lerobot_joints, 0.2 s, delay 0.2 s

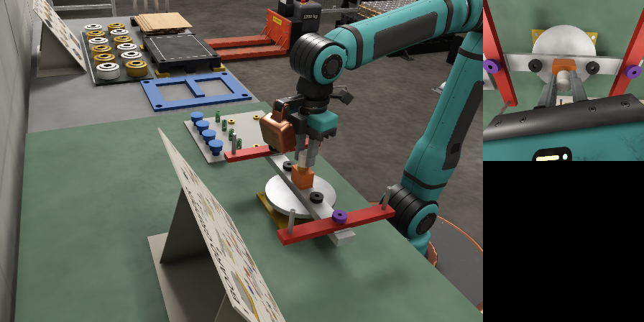R joints -7 -14 114 0 81 -8, 499 57 145, -1 1 -100, -26 96 1, 24. Base. Camera 942 715 632, -34 -77 -54, -92 38 4
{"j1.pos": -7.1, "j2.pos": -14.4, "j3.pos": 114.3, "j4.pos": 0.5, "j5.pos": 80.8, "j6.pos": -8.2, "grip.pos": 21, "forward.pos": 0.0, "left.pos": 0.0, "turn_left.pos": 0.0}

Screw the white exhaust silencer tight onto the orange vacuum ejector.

{"j1.pos": -7.3, "j2.pos": -14.6, "j3.pos": 114.4, "j4.pos": 0.0, "j5.pos": 80.2, "j6.pos": 52.7, "grip.pos": 16, "forward.pos": 0.0, "left.pos": 0.0, "turn_left.pos": 0.0}
